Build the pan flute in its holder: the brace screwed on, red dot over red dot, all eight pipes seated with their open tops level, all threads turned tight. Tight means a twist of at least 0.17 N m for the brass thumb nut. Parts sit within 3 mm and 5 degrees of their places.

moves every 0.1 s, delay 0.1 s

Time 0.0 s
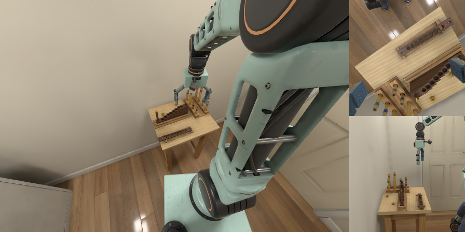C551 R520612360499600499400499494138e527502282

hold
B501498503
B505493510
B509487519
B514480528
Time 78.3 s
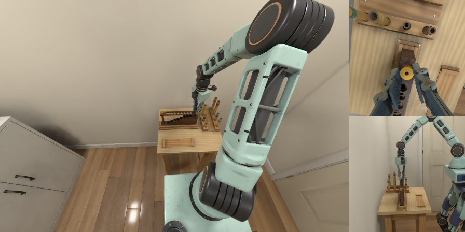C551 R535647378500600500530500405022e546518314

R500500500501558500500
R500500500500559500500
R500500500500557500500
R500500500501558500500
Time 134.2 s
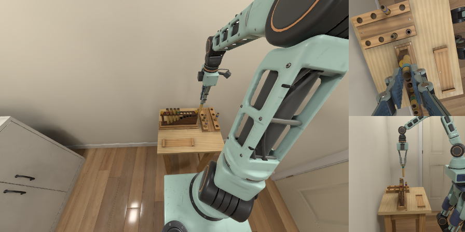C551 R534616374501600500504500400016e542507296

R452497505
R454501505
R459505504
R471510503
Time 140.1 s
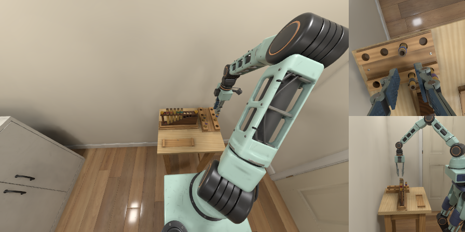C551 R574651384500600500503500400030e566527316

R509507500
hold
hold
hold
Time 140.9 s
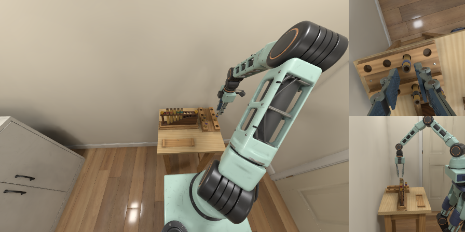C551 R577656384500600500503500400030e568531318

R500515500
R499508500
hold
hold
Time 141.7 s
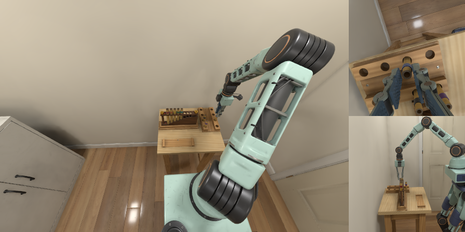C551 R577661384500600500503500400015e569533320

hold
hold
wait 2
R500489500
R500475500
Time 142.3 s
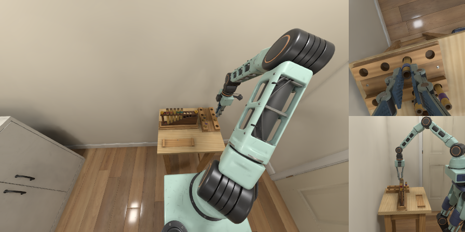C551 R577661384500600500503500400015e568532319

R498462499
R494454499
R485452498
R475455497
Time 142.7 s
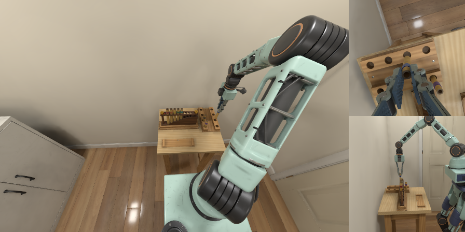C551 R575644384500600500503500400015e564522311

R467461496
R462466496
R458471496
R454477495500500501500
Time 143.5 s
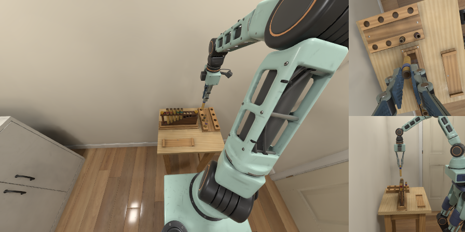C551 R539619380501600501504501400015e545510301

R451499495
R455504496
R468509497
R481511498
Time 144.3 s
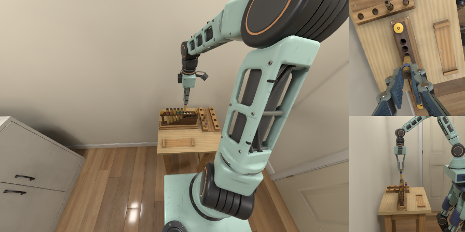C551 R515622377500600500504500400015e539510303

hold
hold
R500505501
R501511501
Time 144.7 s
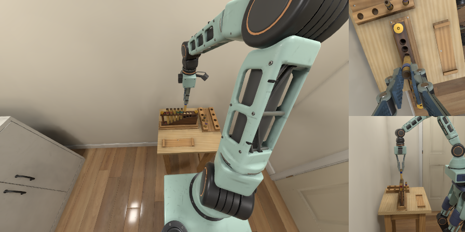C551 R515623377500600500504500400015e539510304

R501513501
R500513500
R499517500
R500522500
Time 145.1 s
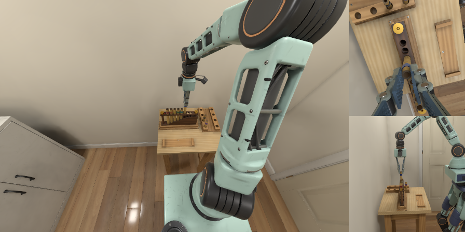C551 R515628378500600500504500400016e539512307

R500526499
R500524499
R500520500
R500517500
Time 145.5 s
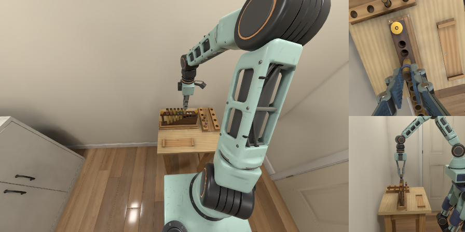C551 R515636377500600500504500400015e540514311

R500515500
R500514500
R500514500
R500514500
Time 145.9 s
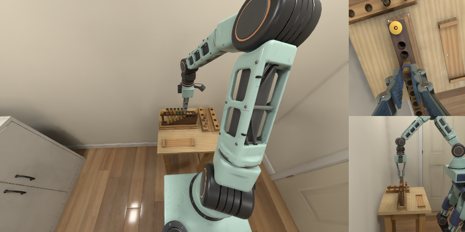C551 R515639377500600500504500400015e540516313

R500513500
R500512500
R500513500
R500512500
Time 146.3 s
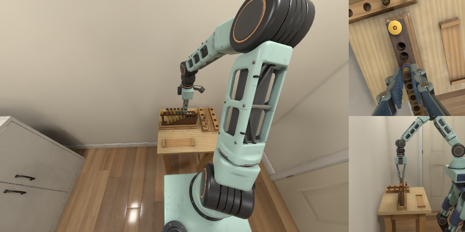C551 R515642377500600500504500400015e540517314

R500510500
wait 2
R500505500
R500500500
R500498500
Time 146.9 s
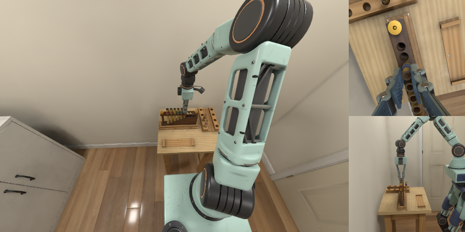C551 R515642377500600500504500400015e540517314

R500498500500500500514
hold
hold
hold
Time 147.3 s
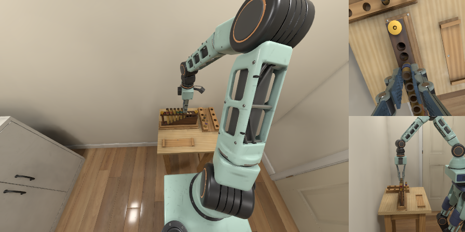C551 R515642377500600500504500400026e540517313

hold
hold
R500491499
R501483499
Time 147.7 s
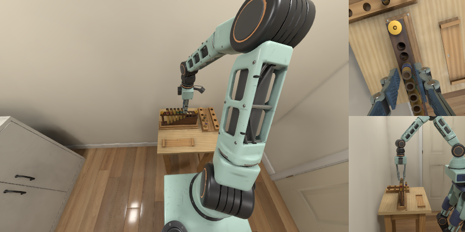C552 R515640377500600500504500400029e540516312

R507483499
R514490498
R526497495
R539502492
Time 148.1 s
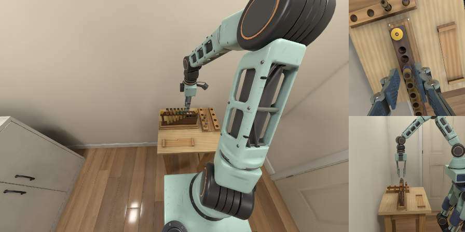C551 R522635376500600500504500400029e542513308

R545508491
R547513491
R546519491e523505499
R544523491
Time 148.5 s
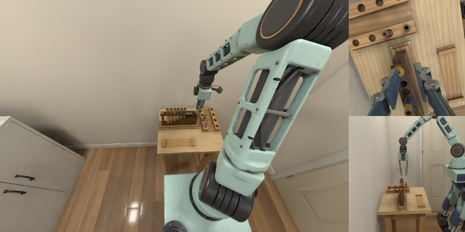C551 R542641372500600500504500400029e551514306

R538528492
R529531494
R517527497
R508521499
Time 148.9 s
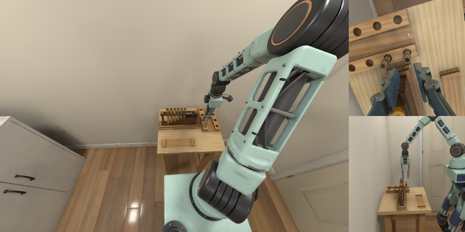C551 R555653369499600500504500400029e558519310

R502511499
R500503500
hold
R500500500
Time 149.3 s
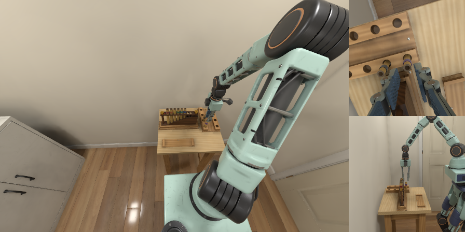C551 R555656369500600500504500400029e559520311

R500502500
R500509499
R500517499
R500519500
R500516500
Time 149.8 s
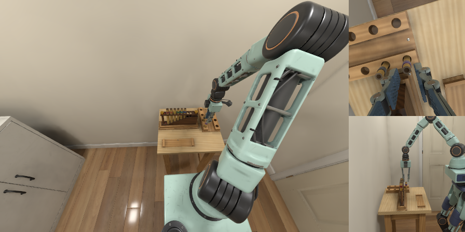C551 R555661369500600500503500400029e559523315

R500509500
hold
hold
R500500500500500500479
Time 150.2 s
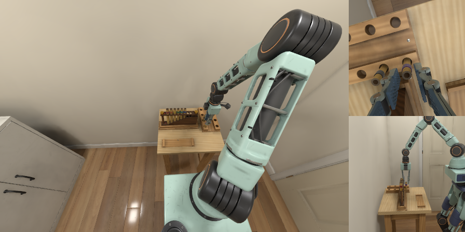C551 R555664369500600500504500400029e559524316

R500500500
hold
hold
hold
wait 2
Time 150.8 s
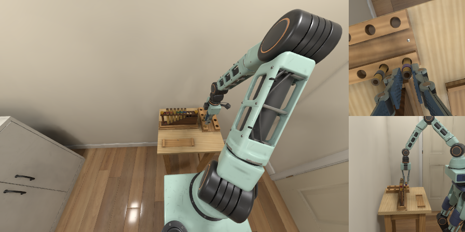C551 R555664369500600500504500400015e559524316

hold
hold
hold
R500488500
R500475500
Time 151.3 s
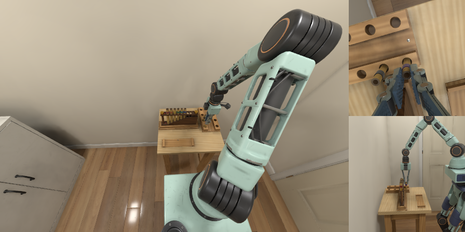C551 R555664369500600500504500400014e559523315

R499462500
R497454501
R494448502
R488448503
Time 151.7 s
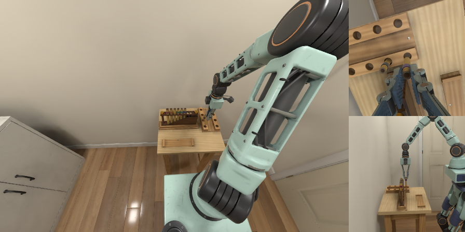C551 R554646369500600501504501400014e556514304

R480453505
R472458507
R463468509
R455479511
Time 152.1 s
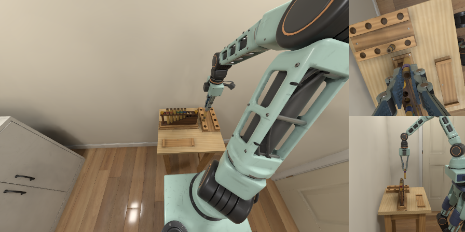C551 R545626372500600500504500400014e548509298

R453493511
R456501511
R465506508
R477506506
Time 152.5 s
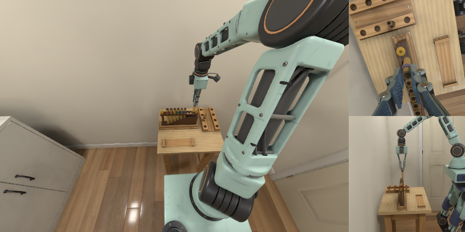C551 R525623376501600500504500400014e543510303

R489504503
R497502501
hold
hold
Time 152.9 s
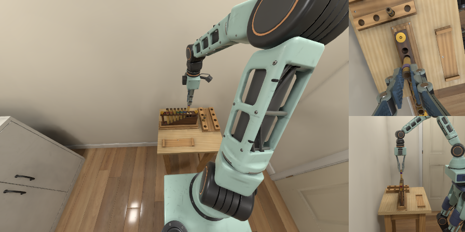C551 R521625377500600500504500400014e542511304

R500505500
R500511500
R500514500
R500515500
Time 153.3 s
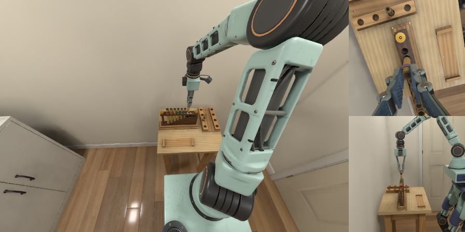C551 R521628377500600500504500400014e543512306

R500518500
R500520500
R500523500
R501519500
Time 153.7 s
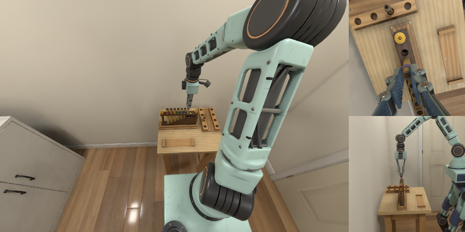C551 R521634378500600500504500400015e543514310

R501516499
R501515499
R500515499
R500514500
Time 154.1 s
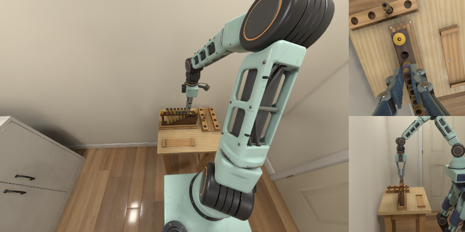C551 R521639377500600501504501400014e543516312

R500513499
R501513499
R501513499
R501512500
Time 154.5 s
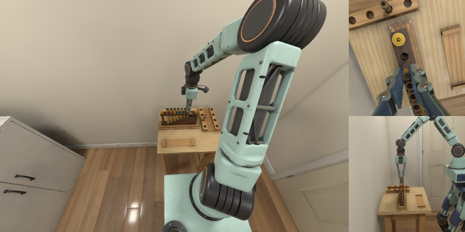C551 R521642377500600501504501400014e543517313

hold
hold
R501505499
R501500499
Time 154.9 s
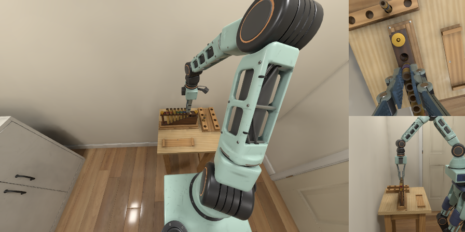C551 R521642378500600501504501400014e543517314

R501498500
R501498500500500500514
hold
R500498500
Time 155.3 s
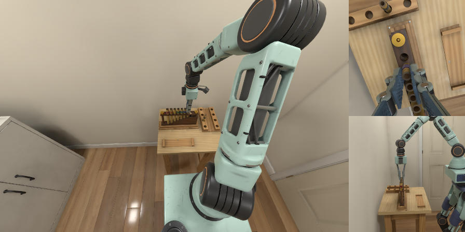C551 R521642377500600500504500400022e543516313

hold
hold
hold
R500492500
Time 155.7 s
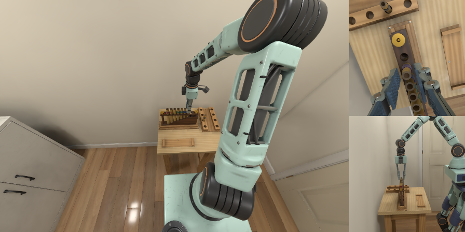C551 R521641377500600500504500400028e543516312

R501485500
R504484500
R509489501
R521497504
